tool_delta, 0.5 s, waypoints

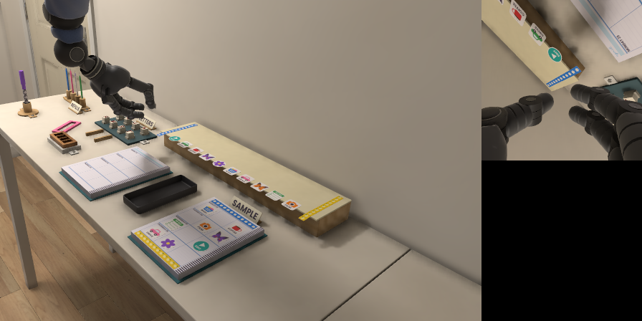R -256 429 1184, 54 68 50, -84 51 20, 20, tips 0 -22 176, 15 20 178, -15 20 178. Camera 530, 2 44 90, 100 -5 0

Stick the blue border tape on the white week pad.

R515514541509491498499t500500500i500500500m500500500
